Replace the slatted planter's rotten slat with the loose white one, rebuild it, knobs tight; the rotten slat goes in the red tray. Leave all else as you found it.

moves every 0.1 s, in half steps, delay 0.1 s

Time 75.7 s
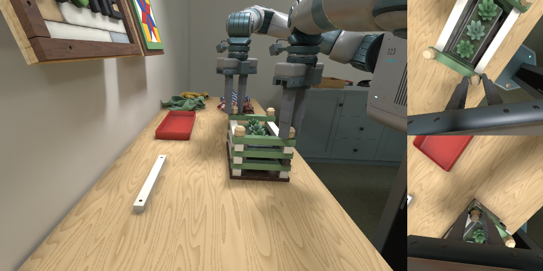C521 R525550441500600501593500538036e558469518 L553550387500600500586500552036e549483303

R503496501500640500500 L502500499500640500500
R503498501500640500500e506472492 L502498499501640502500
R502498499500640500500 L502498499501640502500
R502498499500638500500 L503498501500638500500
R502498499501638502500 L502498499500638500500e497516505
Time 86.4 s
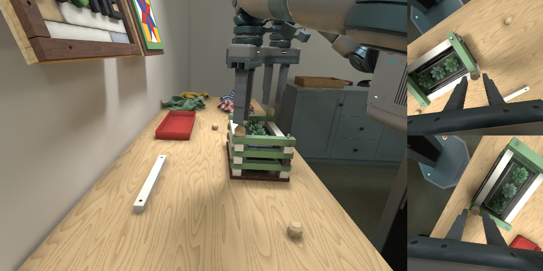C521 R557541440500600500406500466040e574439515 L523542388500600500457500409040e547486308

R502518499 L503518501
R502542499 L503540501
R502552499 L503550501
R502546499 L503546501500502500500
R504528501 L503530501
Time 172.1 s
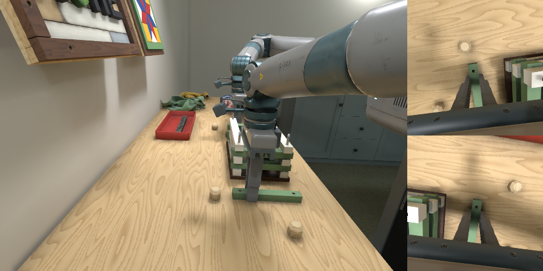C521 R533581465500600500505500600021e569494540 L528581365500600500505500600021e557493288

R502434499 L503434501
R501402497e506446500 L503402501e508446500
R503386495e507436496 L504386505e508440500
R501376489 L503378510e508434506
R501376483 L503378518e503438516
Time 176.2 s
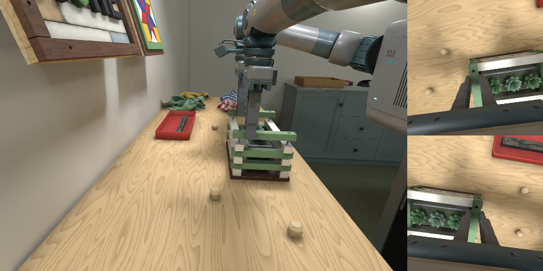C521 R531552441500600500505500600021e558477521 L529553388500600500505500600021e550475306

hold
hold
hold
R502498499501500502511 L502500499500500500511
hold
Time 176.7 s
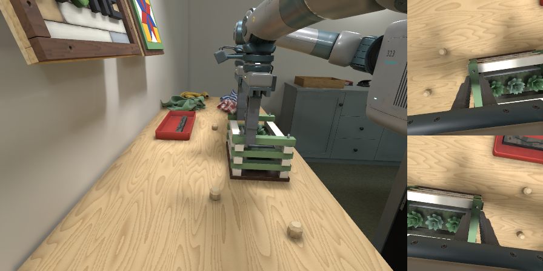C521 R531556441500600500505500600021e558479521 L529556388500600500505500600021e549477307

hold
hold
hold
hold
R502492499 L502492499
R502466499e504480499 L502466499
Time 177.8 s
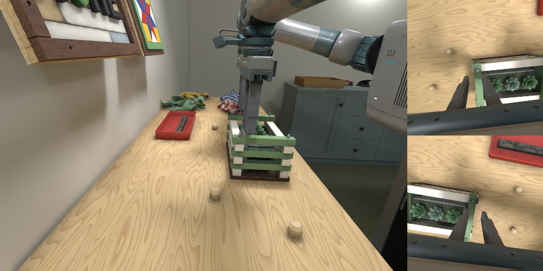C521 R534546446500600500501500600032e562473526 L526546385500600500497500600032e551472304

R564494612499488498500 L439498433500468500500
R566498611501488497500e588518596 L441510430500464500500
R565506610501488497500e594524594 L444528436498460501500
R565520608502486499500e596532587 L451546442498456501500
R561540603502484499500e594544580 L463566455499458503500
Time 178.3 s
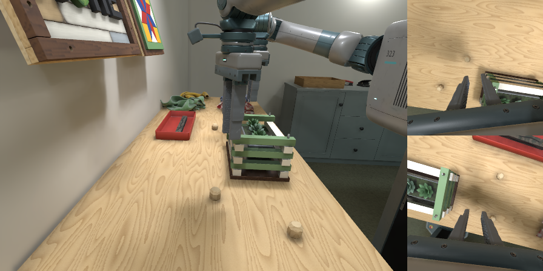C521 R547545470500600499491501600032e581476548 L513546371501600500470500595032e555473297

R554562594502482499500e589552571 L473578467501460502500
R544584574501482497500 L483584478501464502500
R532598555502482499500 L489582485500468500500
R521596533502486499500 L495570491500476500500
R512582517500488500500 L498554494500482500500
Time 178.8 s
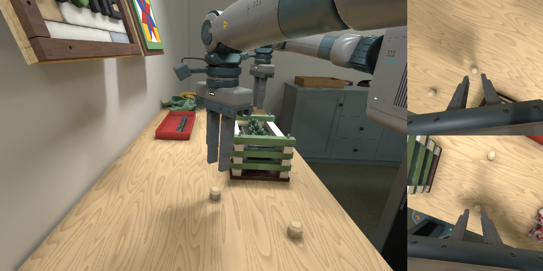C521 R557559489500600500478500598032e599487563 L507563364500600500444500583032e555482294

R506552506 L501532497
R504524501 L501514497
hold
hold
L502498499
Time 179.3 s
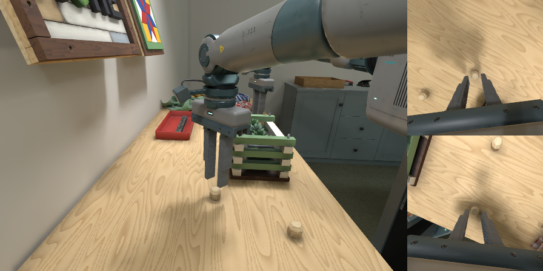C521 R559570491500600500473500596032e601493565 L507570363500600500437500578032e554486294

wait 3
R501496497
hold
hold
R501498497
hold
hold
R502526499500500500508 L502526499501500502508
R502550499e491516497 L502550499e494520506
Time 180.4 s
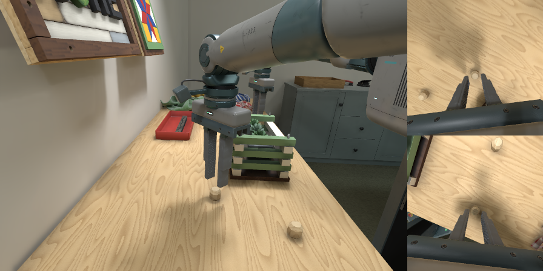C521 R559570491500600500473500596036e601493564 L507570363500600500437500578032e554486294

R502560499500498500500 L502560499e490530509
R502550499 L500548500e492522509
R502530499 L502530499e495516506
Le495510506
hold
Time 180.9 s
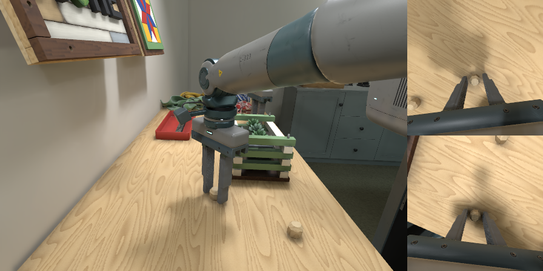C521 R559581491501600500472500596040e599497564 L507581364500600500437500578040e553490295

hold
hold
L502500499500500500500
hold
R501498497501500502460 L502498499500500500460
hold
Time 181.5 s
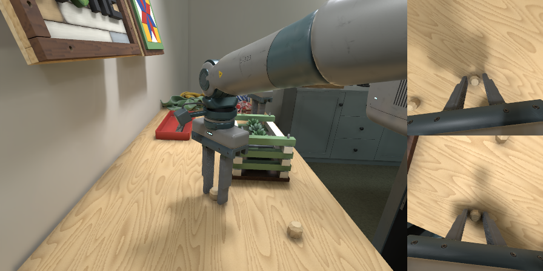C521 R559581491500600500472500596039e599497564 L507581364500600500437500578040e553491295

hold
hold
R502492499 L501492497
R502466499 L501466497
R502434499500498500500 L502436499
R503404495500486500500 L504414499500492500500
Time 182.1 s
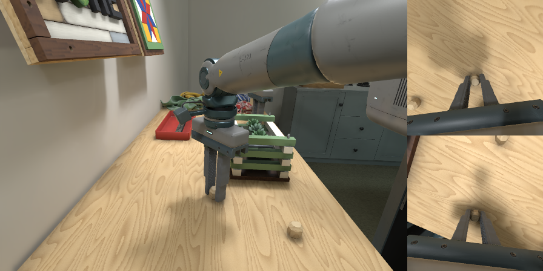C521 R559579491500600500472500596025e600496564 L507579363500600500437500578025e553490295

R503388489502472499500 L504406501500482500500
R501382475501460497500 L508406504500476500500e506448506
R498384461501454497500e468440477 L509408510500472500500
R498396438499448498500e448438460 L512410517500468500500
R497412417500446500500e432440448 L518412524500462500500
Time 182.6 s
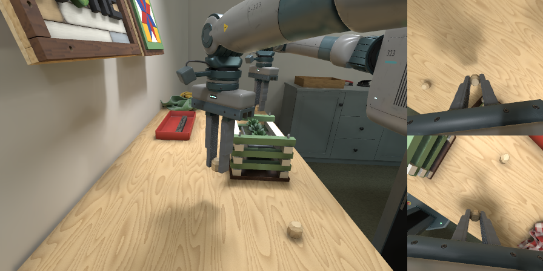C521 R558557488500600500453500588025e598487562 L507560364499600500428499570025e555479294

R498436398500446500500e412452431 L526420536499458498500
R496458386500450500500e404456419 L534434548499454498500
R496480378500458500500e399466410 L540456561500456500500
R495492376498464501500e402472400 L547474569500460500500
R494500374498468501500e405480395 L550490574500466500500
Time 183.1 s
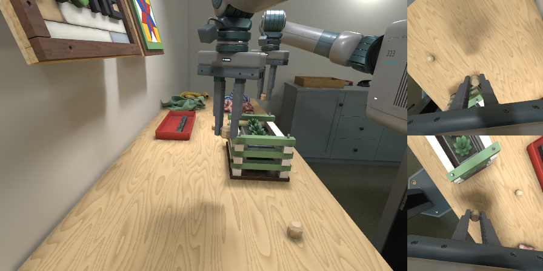C521 R557544467500600501423500564025e580475548 L513545373500600500410500544025e555469299

R496506378498466501500 L550502573500470500500
R497512394498460501500 L542512560500470500500
R498516419498458501500 L531516545502470499500
R499512450498468501500 L518512526502478499500
L510506512
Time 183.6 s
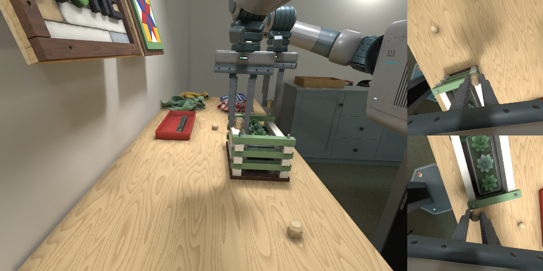C521 R556545442500600500409500541025e563473526 L522545387500600499402500521025e552465309

hold
hold
hold
hold
hold
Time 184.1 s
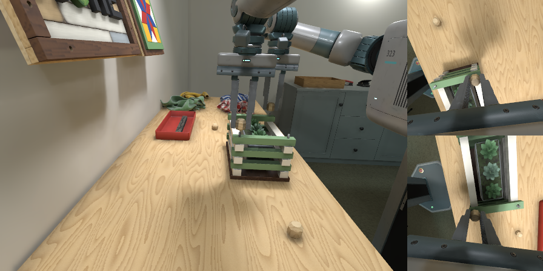C521 R556546439500600500406500534025e561474524 L523546389500600500401500516025e551465310

hold
R503500501
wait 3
L502502499
R504502501 L503506501
R504508501 L503510501
R502514499 L503514501
R502516499 L502516499
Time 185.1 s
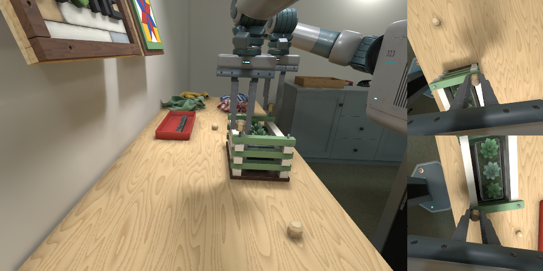C521 R556547440500600500406500534025e561474524 L522547389500600500401500516025e551466310

R502516499500502500500 L502516499
R502512499500508500500 L502510499500508500500
R502506499500522500500e500498500 L502504499500522500500
R502500499500558500500 L502502499500560500500
R502500499500598500500e503480497 L502502499500598500500e495522497
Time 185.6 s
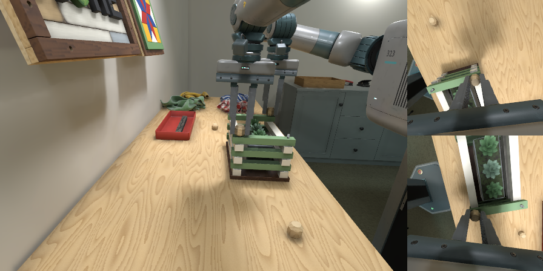C521 R556550440500600500408500538025e560476524 L522550389500600500402500521025e550468310

R502500499500624500500 L502502499500624500500
R502500499500636500500e505476494 L502500499500636500500
R502500499500638500500 L502502499500640500500
R502500499500640500500e505474494 L502502499500640500500e495526497
R502500499500638500500 L502502499500640500500
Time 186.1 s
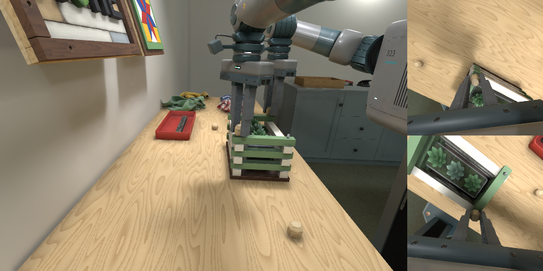C521 R556550440500600500469500595025e561471523 L522550389500600500452500588025e549472309

R502500499500638500500e506474494 L501502502500640500500
R502500499500638500500 L501502502500640500500
R502500499500640500500e506474492 L501502502500640500500e494524500
R502500499500640500500 L503502501500640500500
R502500499500640500500e506472492 L503502501500640500500
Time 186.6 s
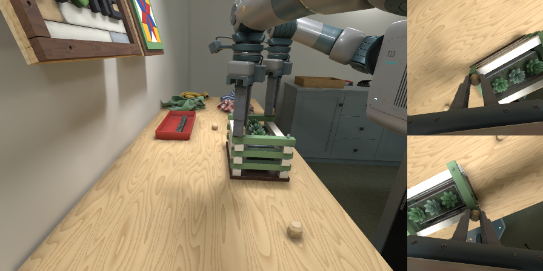C521 R556550440500600500566500575025e563465522 L522550389500600500551500586025e548477308

R502500499500640500500 L503502501500640500500
R502500499500640500500e507470489 L503502501500640500500e496520501
R502500499500640500500 L503502501500640500500
R502500499500638500500e509468489 L503502501500640500500
R502500499500638500500 L503502501500640500500
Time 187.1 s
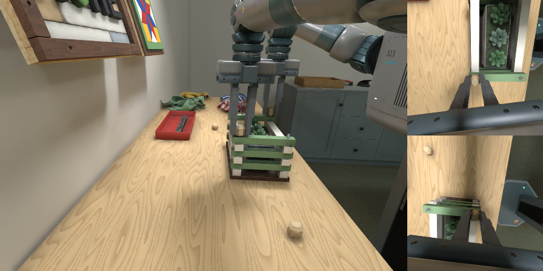C521 R556550440500600500598500480025e565458520 L522550389500600500600500499025e548481308

R502500499500638500500e510466486 L503502501500640500500e492520502
R502500499500640500500 L503502501500640500500
R502500499500632500500 L503502501500634500500
R502500499500594500500 L503502501500594500500
L503502501500550500500
